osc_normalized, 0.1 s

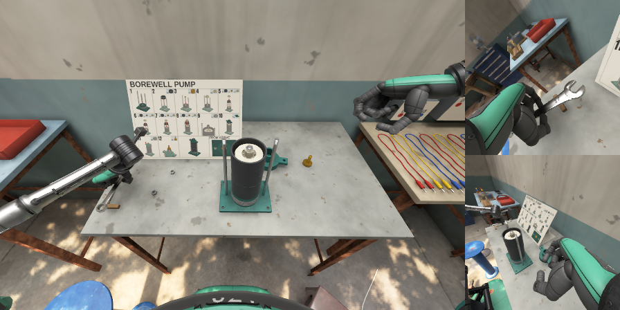R 404 -289 313, -31 45 -84, 82 57 1, 10, tips 18 29 107, 18 65 108, 6 43 75, -10 40 66, -21 40 59. L 446 382 40, 3 6 -100, -10 -99 -6, 5, tips 17 -33 106, 18 -60 108, 6 -45 63, -10 -43 56, -22 -42 51. Base. Head 0 45. Camera 99 0 555, 68 0 -74, 0 -100 0

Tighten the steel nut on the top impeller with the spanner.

[0.000, 0.000, 0.000, 0.000, 0.000, 0.000, 0.79, 0.000, 0.000, 0.000, 0.000, 0.000, 0.000, 0.000, 0.000, 0.000, 0.000, 0.000, 0.000, 0.000, 0.000, 0.000, -0.008, 0.011, -0.041, -0.002, 0.000, 0.024, 1.00, 0.000, 0.000, 0.000, 0.000, 0.000, 0.000, 0.000, 0.000, 0.000, 0.000, 0.000, 0.000, 0.000, 0.000, 0.000, 0.000, 0.000, 0.000, 0.000, 0.000]
